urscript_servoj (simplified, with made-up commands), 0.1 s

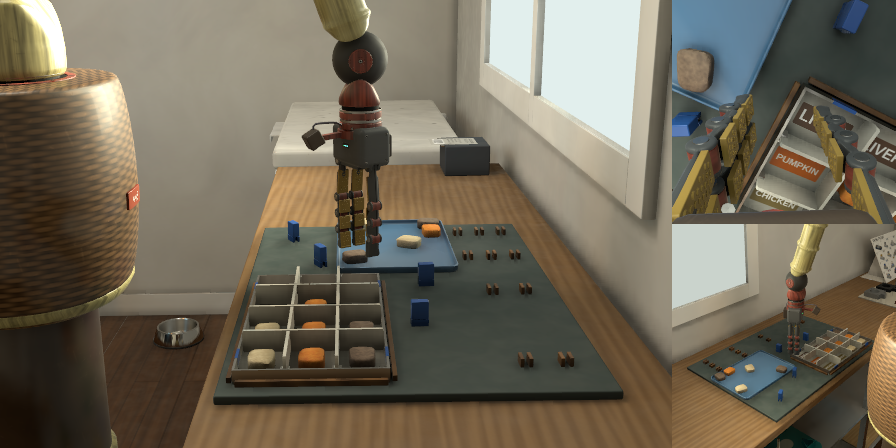R joints -2 31 44 85 -1 19 -29, 555 14 85, 0 -1 -100, 52 -85 1, 52. Torso joints 423. Camera 583 -1283 487, -5 96 -28, 100 5 -2
servoj([-0.0281, 0.5484, 0.7668, 1.4875, -0.0202, 0.3353, -0.4995])
rq_move(155)
set_torso([0.423])

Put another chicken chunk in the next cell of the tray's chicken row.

servoj([-0.1019, 0.5877, 0.7408, 1.4355, 0.0101, 0.3704, -0.6113])
